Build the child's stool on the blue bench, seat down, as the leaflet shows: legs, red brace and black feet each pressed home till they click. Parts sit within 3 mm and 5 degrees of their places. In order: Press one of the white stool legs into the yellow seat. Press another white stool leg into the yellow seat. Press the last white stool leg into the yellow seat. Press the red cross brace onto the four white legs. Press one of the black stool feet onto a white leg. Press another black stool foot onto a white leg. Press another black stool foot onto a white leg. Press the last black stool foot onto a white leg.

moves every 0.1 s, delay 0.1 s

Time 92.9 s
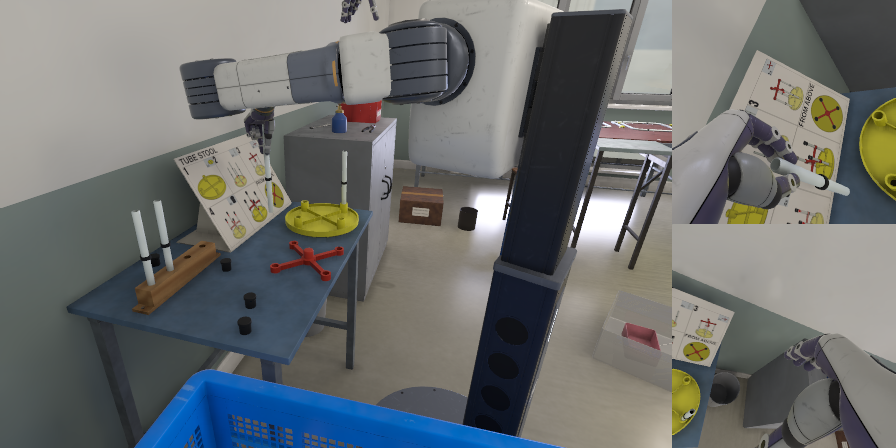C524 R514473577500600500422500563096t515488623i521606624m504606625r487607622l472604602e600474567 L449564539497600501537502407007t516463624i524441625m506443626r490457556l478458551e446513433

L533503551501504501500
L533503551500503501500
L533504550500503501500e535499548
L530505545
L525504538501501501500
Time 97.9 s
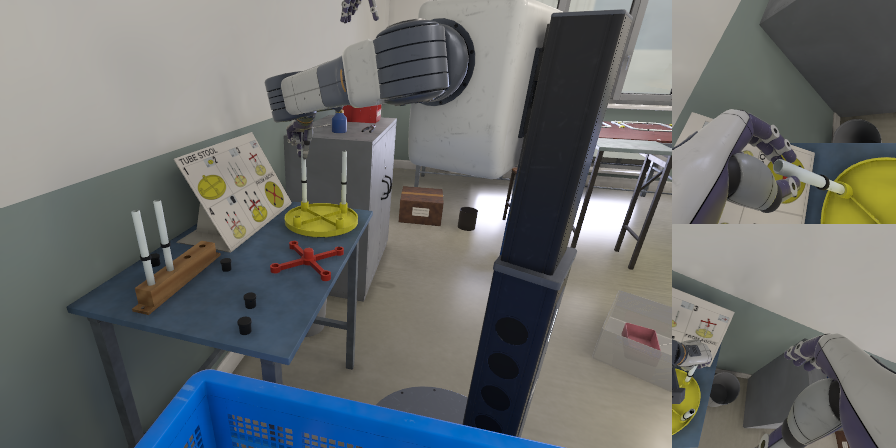C524 R514473578500600500422500563096t515488623i521606624m504606625r487607622l472604602e600474567 L470574572496600502531503405020t515470624i523434626m506435626r490457557l478459551e472519466

L488471486t500507500i500495500m500493499r500502507l501502506
L478473474500498500500m500499500r500501504l501501503
L472480463500497499500i500502500m500502500r500500504e463490466
L468487455500496499500r500500502l500500502e461493458
L468492452499496499500r500500502e465495456
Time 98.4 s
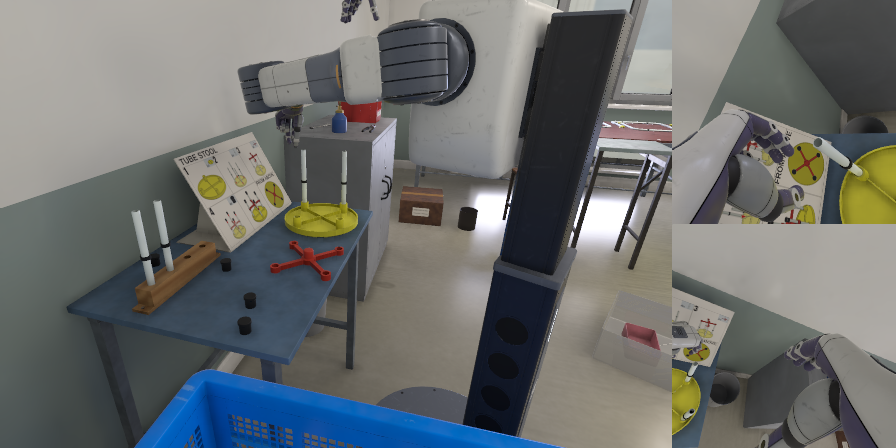C524 R514473578500600500422500563096t515488623i521606624m504606625r487607622l472604602e600474567 L460563559496600502535503406033t515477624i524430626m506429625r490459563l478461556e458514452

L469497450499496499500r500500502e468498453
L471500451499496499500r500500502l500500502e473500454
L471502450499496498500r500501501e476501452
L472504450499496498500r500501501l501500501e480503452
L471504450499496499500e483501451
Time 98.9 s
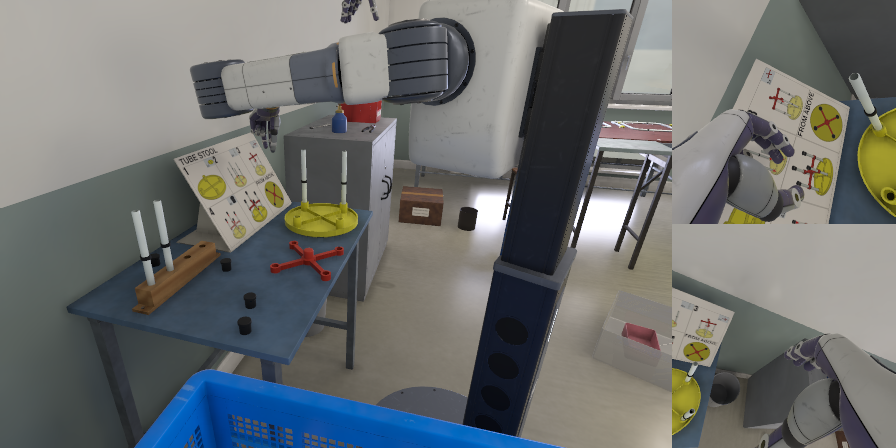C524 R514473578500600500422500563096t515488623i521606624m504606625r487607622l472604602e600474567 L445562534498600501541502409032t515477624i524430626m506429625r490460566l478461559e444514429

L471503450499495499500e486499451
L471502450499495499500
L472502451499495499500
L471502451499496499500
L471502451500496499500
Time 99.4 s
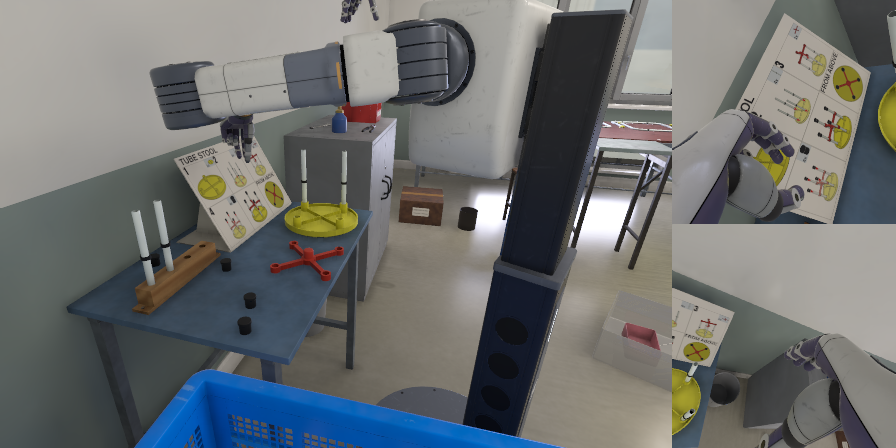C524 R514473578500600500422500563096t515488623i521606624m504606625r487607622l472604602e600474567 L431563509499600500549501413032t515477624i524430626m506429625r490460566l479461559e439514404

L471503450500496499500e500496453
L471502450500496499500e502493455
L471502451499496499500
L471503451499496499500
L471504451499496499500
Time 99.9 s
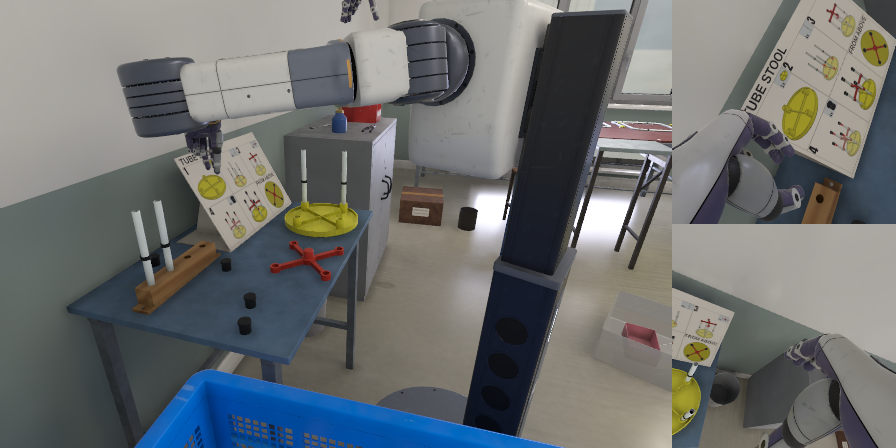C524 R514473578500600500422500563096t515488623i521606624m504606625r487607622l472604602e600474567 L417565485500600500555500416032t515477624i524430626m506429625r490460566l479461559e441512382

L471505451
L470506451500497500500
L470507452
L472508458500498500500
L476509465e508495481
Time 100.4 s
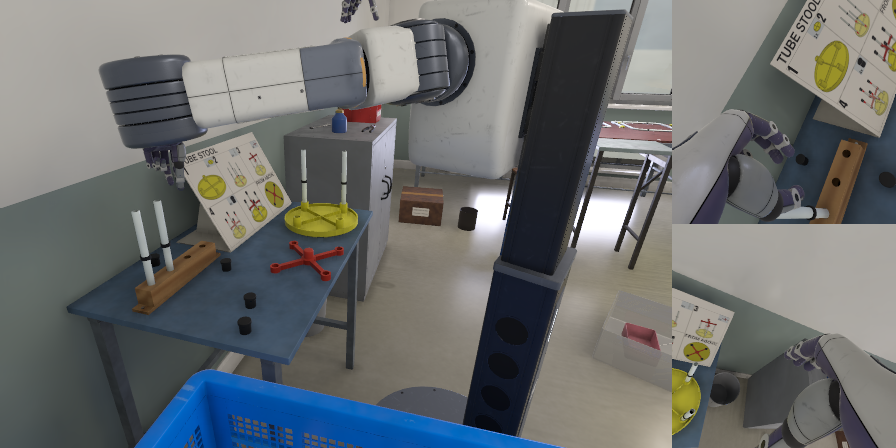C524 R514473577500600500422500563096t515488623i521606624m504606625r487607622l472604602e600474567 L402568461500600500558500419032t515477624i524430626m506429625r490460566l479461559e446511365

L482507475
L488505484
L494504492
hold
L500500500
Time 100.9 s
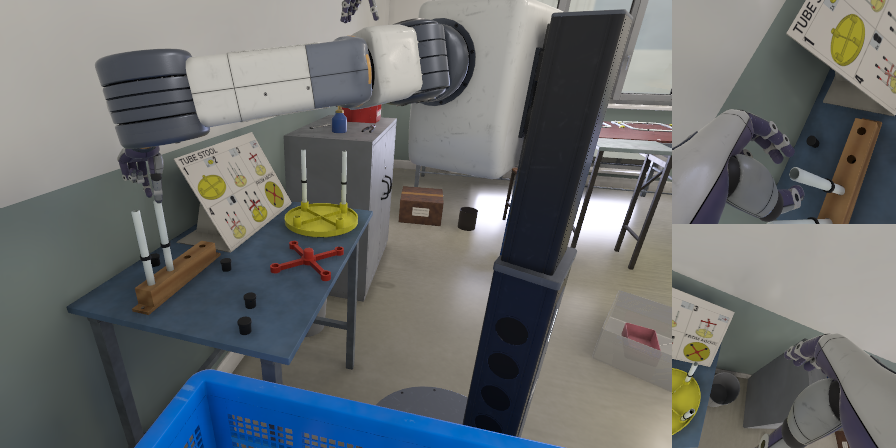C524 R514473578500600500422500563096t515488623i521606624m504606625r487607622l472604602e600474567 L397570453500600500558499419032t515477624i524430626m506429625r490460566l479461559e448510361

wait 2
L500509500t500495500i500506500m500505500
L501518501
L501523501t500495500i500506500
L500519500t500495500i500506500m500505500
L500512499t500495500i500506500
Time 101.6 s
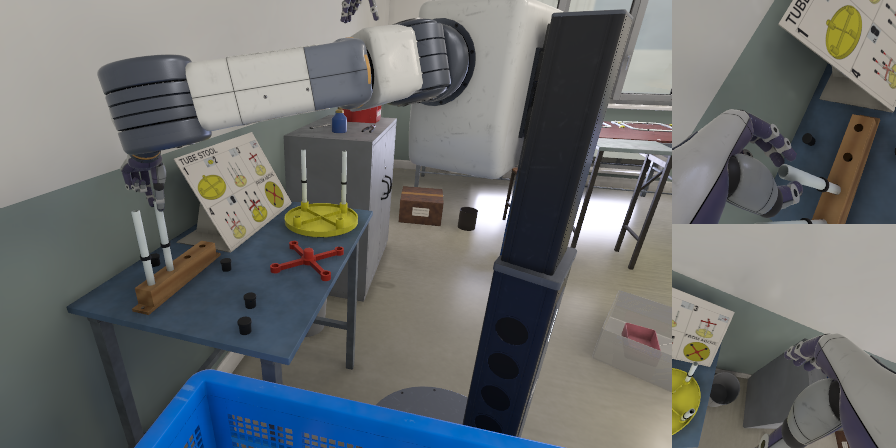C524 R514473578500600500422500563096t515488623i521606624m504606625r487607622l472604602e600474567 L397577454501600500558499419020t515471625i524437626m506435625r490460566l479461559e448513362

L500507500t500496500i500506500m500505500
Lt500495500i500507500m500505500
L500501500t500495500i500506500m500505500
Lt500497500i500507499m500505500
Lt500495498i499504498m500502499
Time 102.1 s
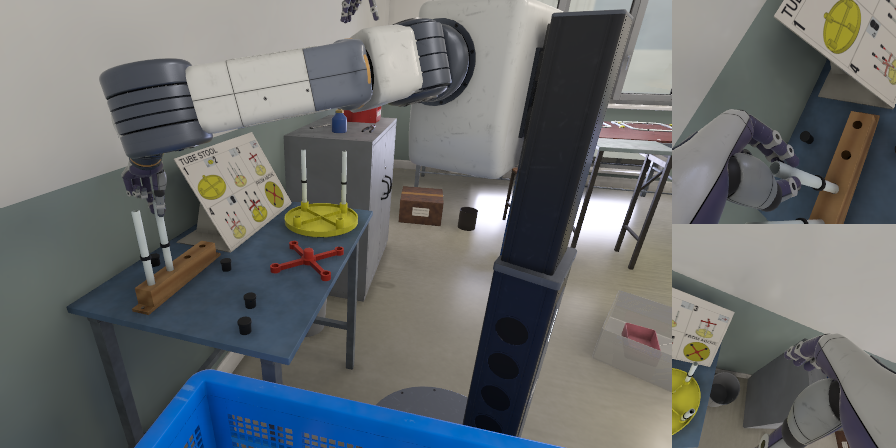C524 R514473578500600500422500563096t515488623i521606624m504606625r487607622l472604602e600474567 L397579454500600500558500419009t515467625i524445626m506441626r490460566l479461559e448513362

Lt501486495i498506497m500505497r500500498l500500498
Lt502478491i498508496m500508495r500500497
Lt503478491i498510496m500509495l501500497
L500496500t502479492m500510495r500500497
L500490500t502481493i497510496m499511495r500500497l501499498
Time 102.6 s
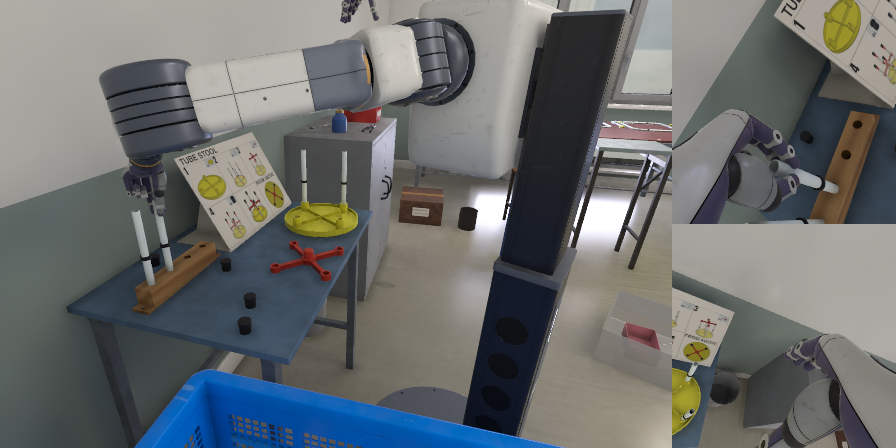C524 R514473578500600500422500563096t515488623i521606624m504606625r487607622l472604602e600474567 L397579454500600500558499419005t515464624i525447625m506441625r490460563l479461556e448513362

L500482500r500500497l500500498
L500473500r500500497l500500498
L500469500
L500469500i497508497r500499497l500499498
L500478500
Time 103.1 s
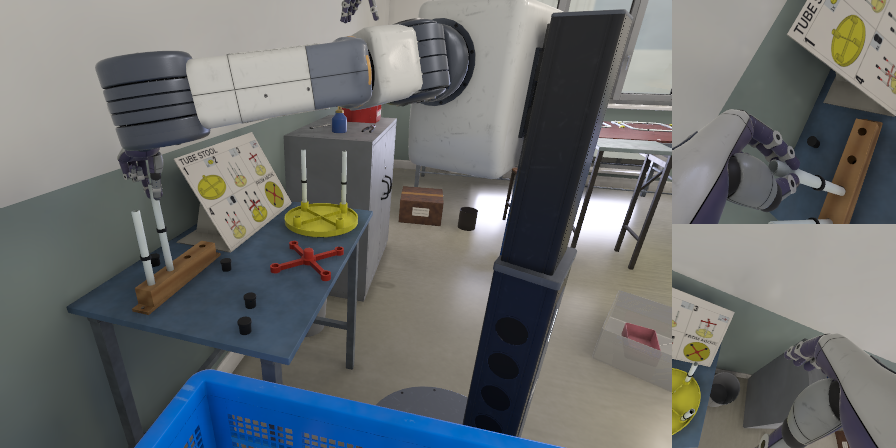C524 R514473577500600500422500563096t515488623i521606624m504606625r487607622l472604602e600474567 L397567454500600500558500419004t515463624i524448625m505441625r490460559l479460553e448510361

L500489500
Lr499499499l500499498
L500500500
hold
L501500501r500499499
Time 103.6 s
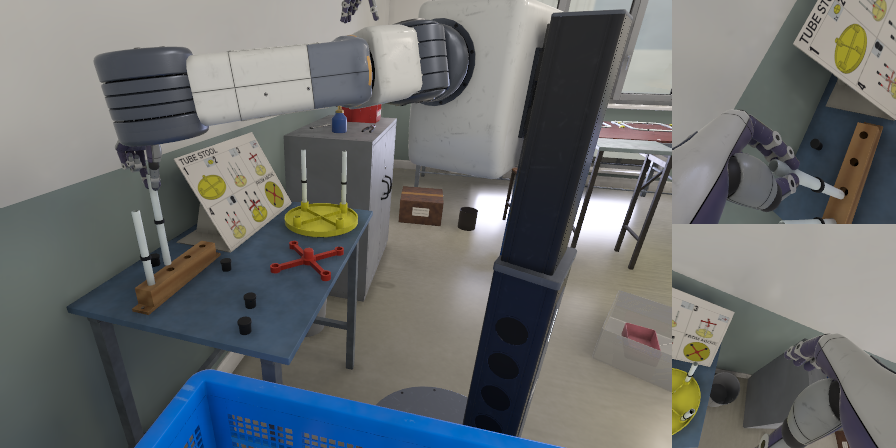C524 R514473578500600500422500563096t515488623i521606624m504606625r487607622l472604602e600474567 L397564454500600500558499419004t515463624i523447625m505441625r490459557l478459551e448509361

L508498506
L517496513500501500500
L528494522500503500500e496498508
L536495528500504500500e494497512
L542497533500505500500
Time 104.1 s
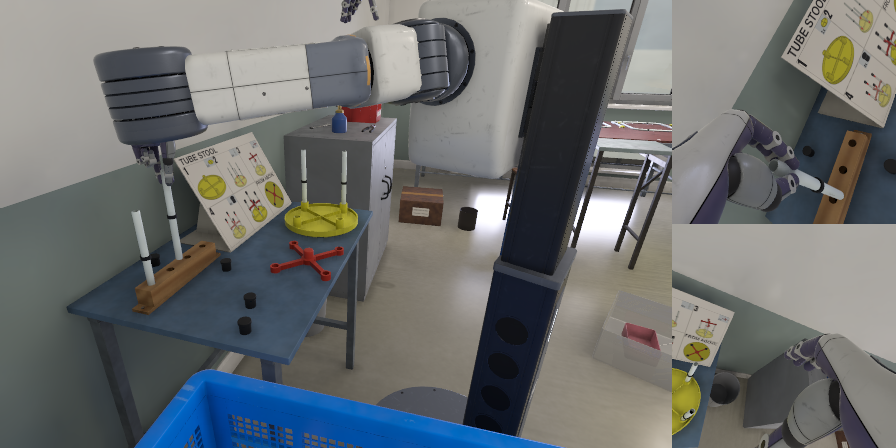C524 R514473577500600500422500563096t515488623i521606624m504606625r487607622l472604602e600474567 L407562461500600500556499417004t515463624i523447625m505441625r490458556l478459551e447509363

L545498535500506500500
L548499537501508499500
L548501536501509499500
L547502536501509500500
L547502536501509500500t501482493m501512494r500499499e491503531
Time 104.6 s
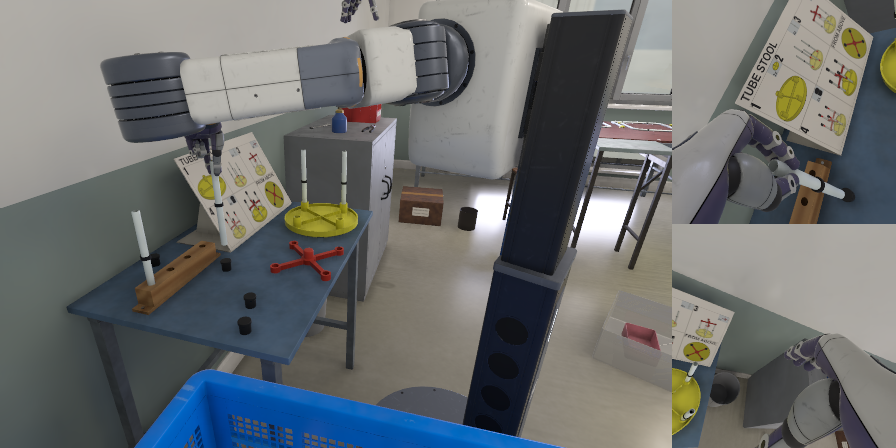C524 R514473577500600500422500563096t515488623i521606624m504606625r487607622l472604602e600474567 L430562479501600500544500410004t515463624i523447625m505441625r490458556l478459551e443511374

L547502536501509500500
L547502536501510500500
L547502536501510500500m499511495
L547502536501510500500
L548503536501510500500m499513494
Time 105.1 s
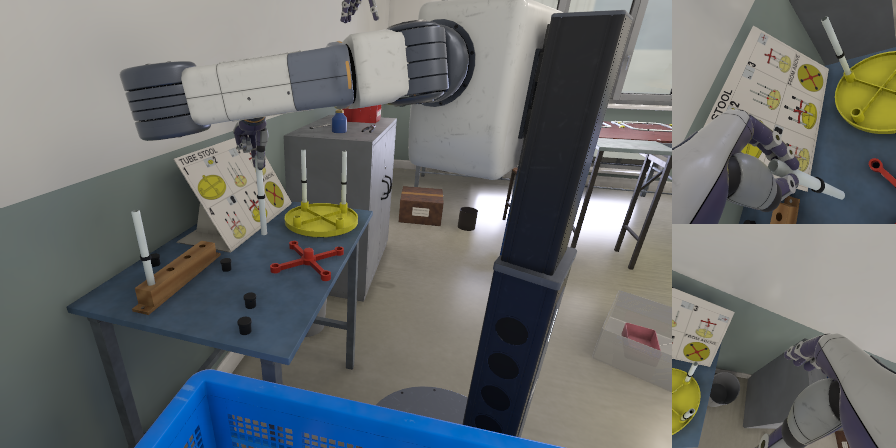C524 R514473577500600500422500563096t515488623i521606624m504606625r487607622l472604602e600474567 L453564497500600502529502404004t514463624i523448625m506440625r490457556l478459551e439515392

L547503536501509500500e500505545
L547503536501509500500
L548502537501509500500
L547503536500508500500
L547502536500507500500
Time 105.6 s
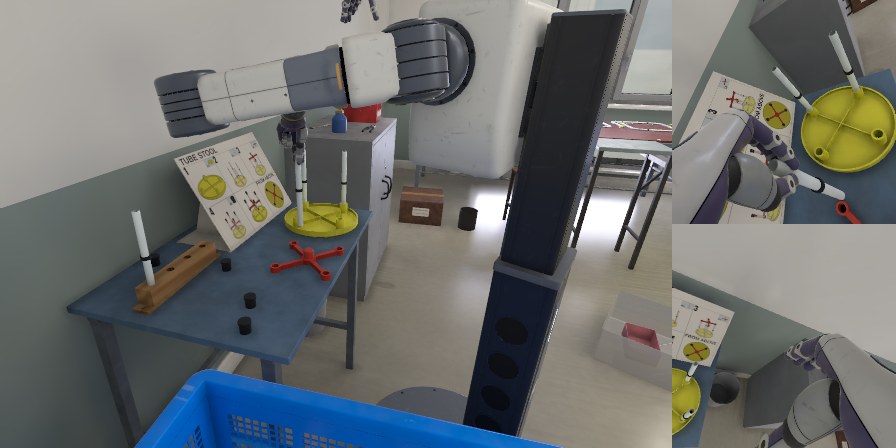C524 R514473578500600500422500563096t515488623i521606624m504606625r487607622l472604602e600474567 L476565515501600502514502401004t514463624i523448625m506440625r490457556l478459551e441518415

L547502536501507500500e514504549
L547503535501506500500e517503548
L542503532501504500500
L536503527
L526503519
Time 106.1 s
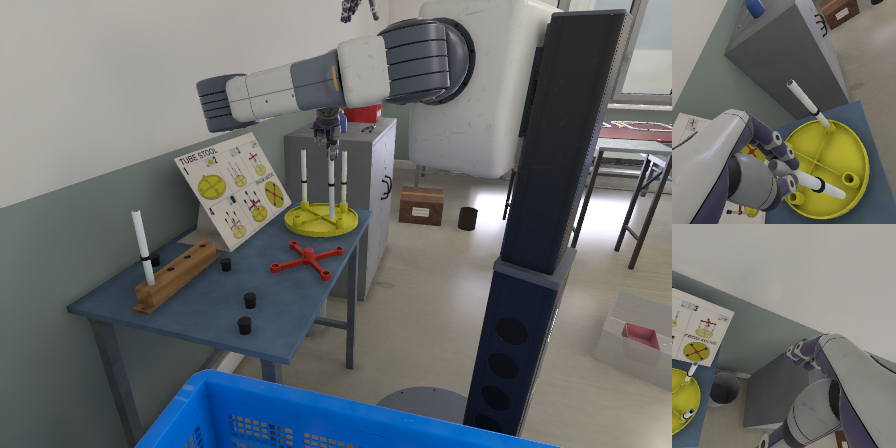C524 R514473578500600500422500563096t515488623i521606624m504606625r487607622l472604602e600474567 L498567531501600503506503400004t514463624i523448625m506440625r490457556l478459551e450521438

L517502512
L508501506
L503501502
hold
hold
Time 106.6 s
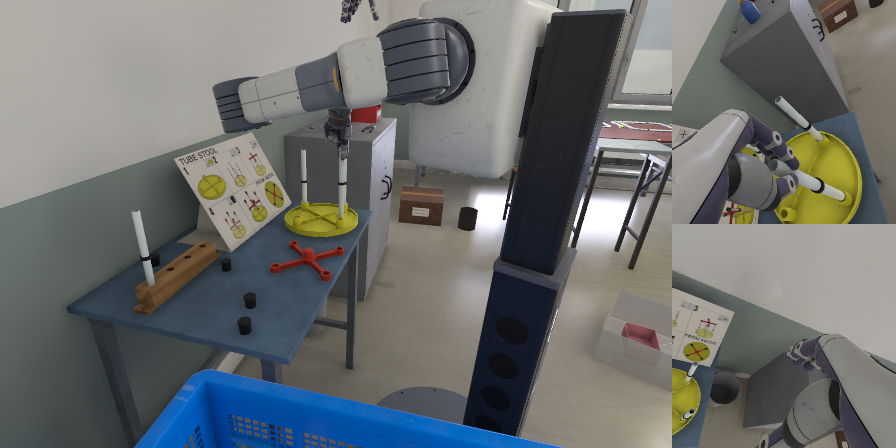C524 R514473577500600500422500563096t515488623i521606624m504606625r487607622l472604602e600474567 L503567535501600503506503400004t514463624i523448625m506440625r490457556l478459551e452522442

hold
L498502500
L496504500
L496503500
Lt503482493i498507497m500514493
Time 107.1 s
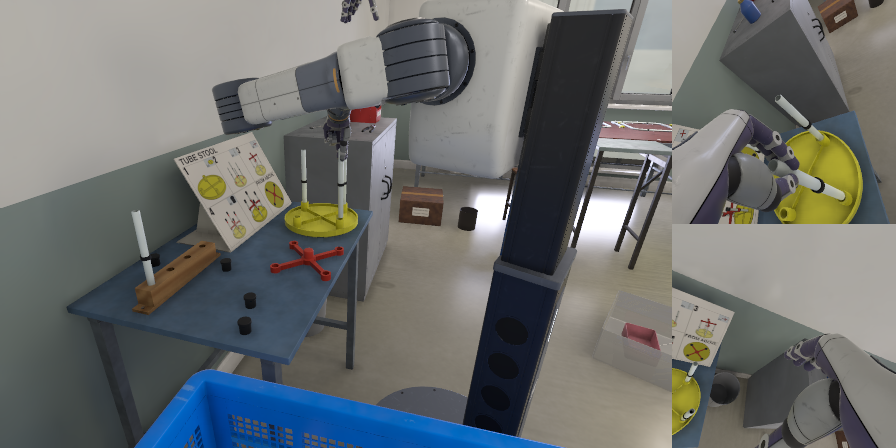C524 R514473578500600500422500563096t515488623i521606624m504606625r487607622l472604602e600474567 L502569535501600503506503400004t514463624i523448625m506440625r490457556l478459551e452522442

hold
hold
L500501500
L500502500
L500503500
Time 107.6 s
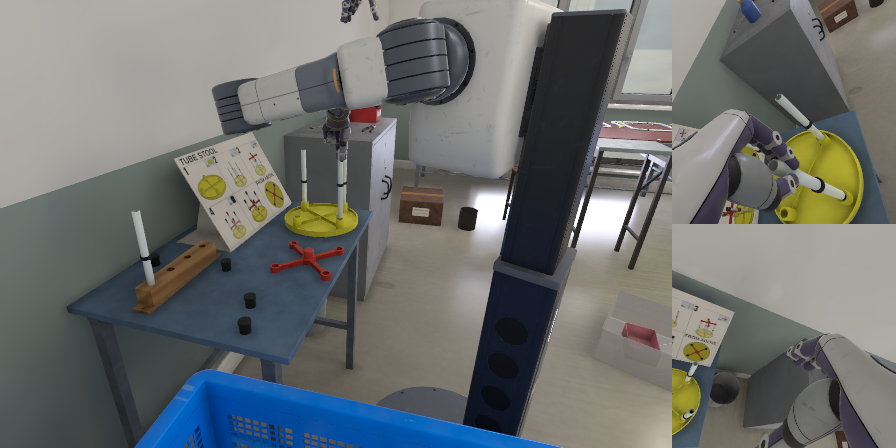C524 R514473578500600500422500563096t515488623i521606624m504606625r487607622l472604602e600474567 L502569535501600503506503400005t515463624i523448625m506440625r490457556l478459551e452522442

L500503501
L500504501
L500504500
L500504500
L500504499
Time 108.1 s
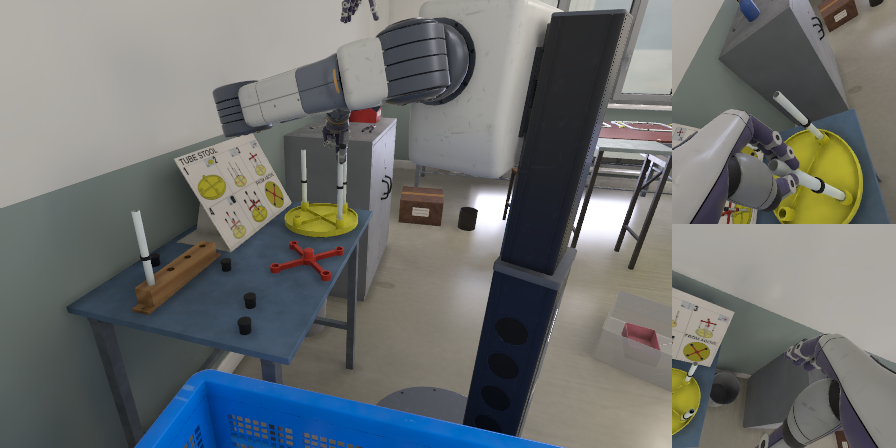C524 R514473578500600500422500563096t515488623i521606624m504606625r487607622l472604602e600474567 L502571535501600503506503400005t515463624i523448625m506440625r490457556l478459551e453524442

L500506499
L501506499
L501506499
L501506499
L501506499
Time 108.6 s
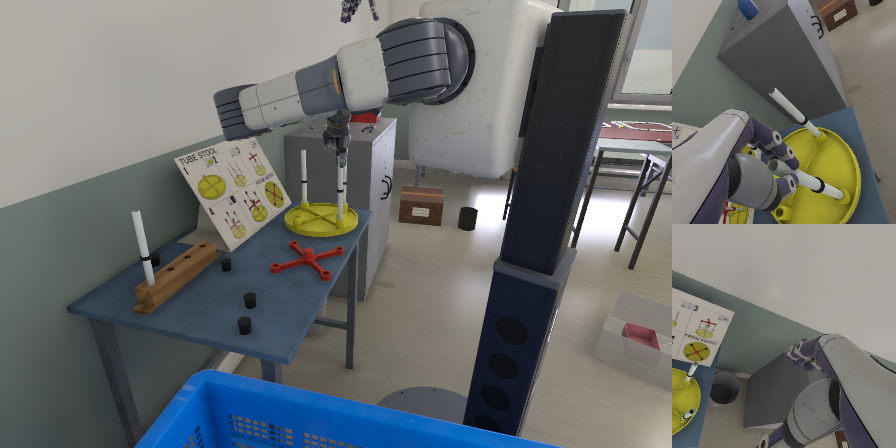C524 R514473578500600500422500563096t515488623i521606624m504606625r487607622l472604602e600474567 L502574535501600503506503400005t515463624i523448625m506440625r490457556l478459551e453525441

L500504499
L500502500
hold
hold
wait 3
L499501500
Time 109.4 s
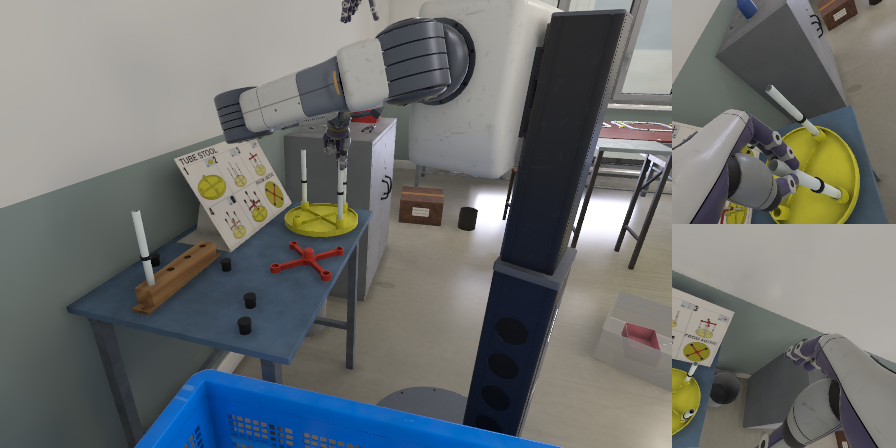C524 R514473578500600500422500563096t515488623i521606624m504606625r487607622l472604602e600474567 L502575534501600503506503400005t515464624i523448625m506440625r490457556l478459551e453526441

L499504500e499498500
L500506500
L500506500
L500506500i499506497m499515492
L500506500
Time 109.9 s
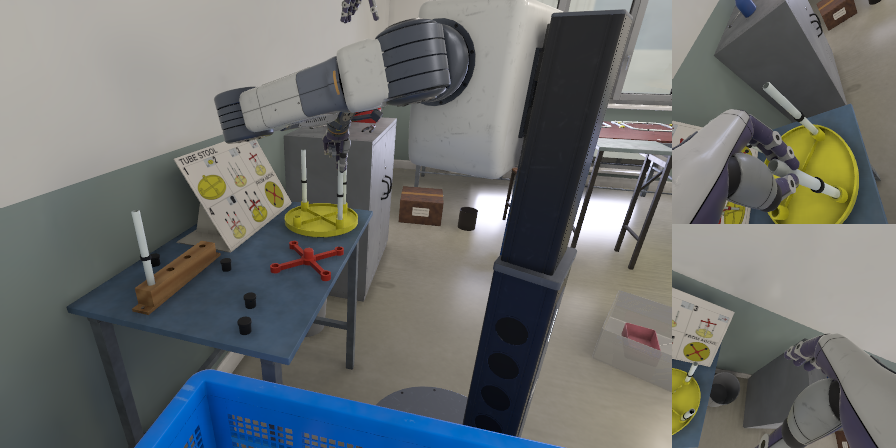C524 R514473578500600500422500563096t515488623i521606624m504606625r487607622l472604602e600474567 L502578534501600503506503400004t515463624i524448625m506440625r490457556l478459551e453527441

L500506500
L500508500
L500510499
L500512499
L499514499
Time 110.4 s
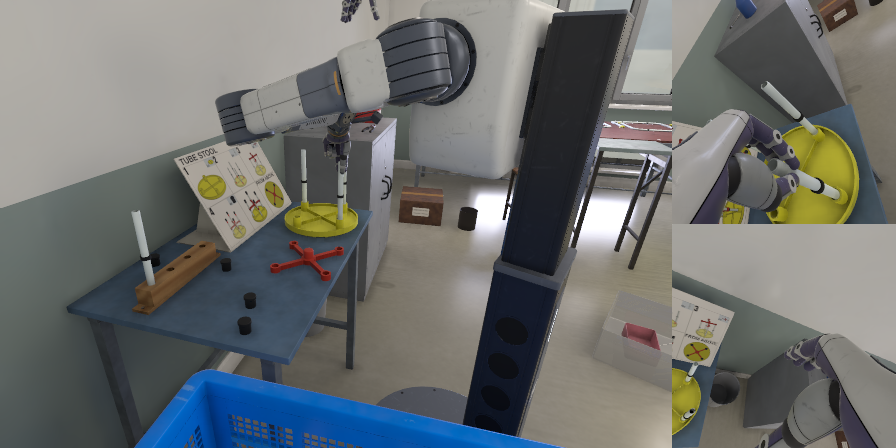C524 R515473577500600500422500563096t515488623i521606624m504606625r487607622l472604602e600474567 L502578535501600505506505400004t516463623i524448624m505441624r490457556l478459551e453528441

L499515499t502482494i498505499m500513494
L499501501500500500500t501480493i497508497m500509497
L499498501499500500500
hold
L500499500
